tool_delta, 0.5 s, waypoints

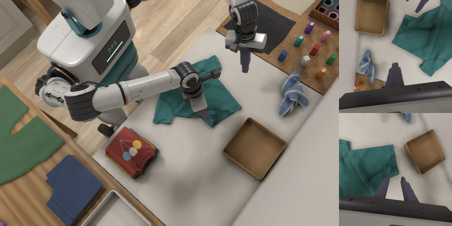R 42 962 357, 24 96 -11, 21 -16 -97, 40. L 199 933 519, 14 97 -19, -92 20 35, 0. Base. Camera 1065, -9 93 35, 100 10 0

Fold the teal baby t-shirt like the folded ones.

R528483521498501536500 L495485511501504481500 B500500500
